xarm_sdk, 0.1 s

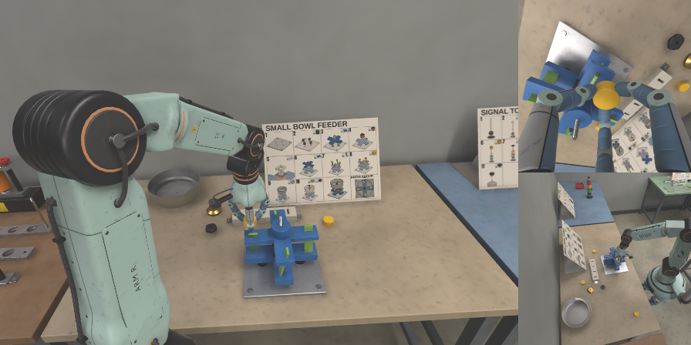R 330 -161 175, 12 -1 -99, 99 4 12, 27, tips 0 -20 146, 21 12 146, -18 11 145. Base. Camera -283 -193 718, 84 0 -54, -3 -100 -5
arm.set_servo_cartesian([330.2, -160.8, 175.4, 173.2, 0.6, 92.4])
arm.set_gripper_position(162)
arm.move_thumb(0.0, -20.0, 145.6)
arm.move_index(20.8, 11.6, 145.5)
arm.move_middle(-17.9, 10.8, 145.2)
base.move(0.0, 0.0, 0.0)

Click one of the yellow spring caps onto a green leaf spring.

arm.set_servo_cartesian([318.1, -166.8, 169.7, 173.8, 0.8, 92.4])
arm.set_gripper_position(76)
arm.move_thumb(0.0, 6.0, 130.7)
arm.move_index(-9.5, -7.9, 124.5)
arm.move_middle(11.2, -7.0, 125.2)
base.move(0.1, -0.1, 0.0)
